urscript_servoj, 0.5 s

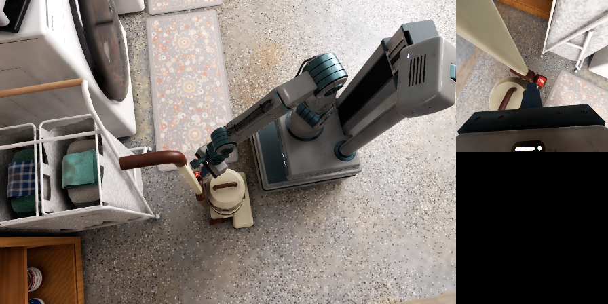R joints -35 8 -18 120 18 28 -26, 512 174 659, 38 23 -90, 50 -86 -1, 0. Torso joints 118. Camera 461 410 1851, -4 -24 -97, -99 17 0
servoj([-0.6167, 0.1318, -0.3171, 2.0933, 0.3059, 0.4924, -0.4517])
rq_move(255)
set_torso([0.118])

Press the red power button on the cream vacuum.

servoj([-0.5015, 0.2337, -0.2950, 2.0439, 0.5998, 0.5043, -0.9501])
rq_move(254)
